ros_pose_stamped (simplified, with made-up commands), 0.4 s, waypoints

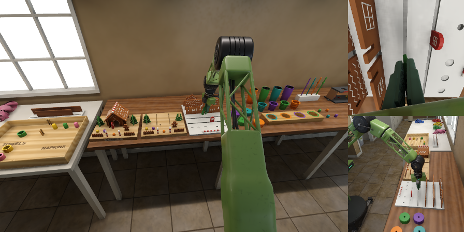R 988 -168 58, 0 0 -100, -96 -27 0, 6. Base. Camera 27 185 757, 80 -9 -60, -11 -99 0
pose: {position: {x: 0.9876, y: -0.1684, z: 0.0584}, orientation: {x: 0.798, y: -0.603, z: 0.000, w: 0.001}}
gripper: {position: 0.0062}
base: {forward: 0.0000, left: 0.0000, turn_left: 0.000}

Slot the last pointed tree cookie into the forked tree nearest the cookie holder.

pose: {position: {x: 0.9838, y: -0.0972, z: 0.0850}, orientation: {x: 0.913, y: -0.408, z: -0.004, w: -0.001}}
gripper: {position: 0.0004}
base: {forward: 0.0000, left: -0.0001, turn_left: 0.000}
